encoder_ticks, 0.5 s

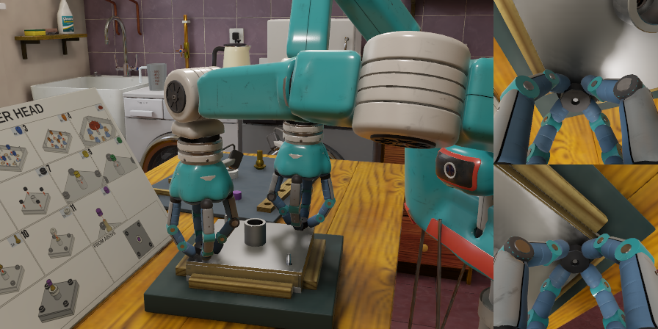R joints 145 30 -128 113 -38 42 97, 367 -62 78, 1 0 -100, -86 51 -1, 20, tips 0 -17 121, 16 0 121, 0 16 121, -17 0 121. L joints 108 20 -89 61 -71 83 -116, 527 -5 74, 0 0 -100, -100 -5 0, 19, tips 0 16 123, 16 0 122, 0 -16 122, -16 0 122. Torso joints 332. Base. Camera 606 666 383, -20 -94 -27, -98 21 -1
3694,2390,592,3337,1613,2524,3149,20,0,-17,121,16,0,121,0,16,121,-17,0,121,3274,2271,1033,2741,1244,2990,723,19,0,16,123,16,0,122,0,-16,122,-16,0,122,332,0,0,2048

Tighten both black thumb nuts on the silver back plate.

3704,2385,583,3340,1633,2516,3281,26,0,-21,122,19,0,121,0,19,121,-20,0,121,3279,2275,1027,2745,1247,2983,584,26,0,21,123,21,0,123,0,-20,123,-21,0,123,330,0,0,2048
